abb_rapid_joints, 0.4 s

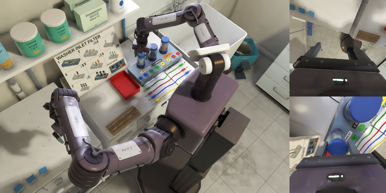R joints 105 37 -133 77 -60 19 -161, 562 -304 139, 0 0 -100, -93 -36 0, 63. L joints -22 127 22 109 -72 30 129, 438 368 326, 0 0 -100, 0 -100 0, 110. Torso joints 849. Base. Camera -34 510 1320, 28 -43 -86, -79 -61 5
T_ROB_R: MoveAbsJ [105.1,37.4,-132.6,77.1,-59.7,18.6,-160.7], vmax, fine, tool0;
T_ROB_R: g_MoveTo 62.6;
T_ROB_L: MoveAbsJ [-22.3,127.4,21.5,109.2,-72.1,30.1,128.5], vmax, fine, tool0;
T_ROB_L: g_MoveTo 110.0;
Set_torso [849.0];
Set_base [0.0,0.0,0.0];

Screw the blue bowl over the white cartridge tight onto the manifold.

T_ROB_R: MoveAbsJ [105.4,36.9,-133.6,77.1,-59.0,19.1,-165.2], vmax, fine, tool0;
T_ROB_R: g_MoveTo 39.6;
T_ROB_L: MoveAbsJ [-22.4,127.5,21.6,109.2,-72.1,30.1,128.5], vmax, fine, tool0;
Set_base [-0.1,0.0,0.0];
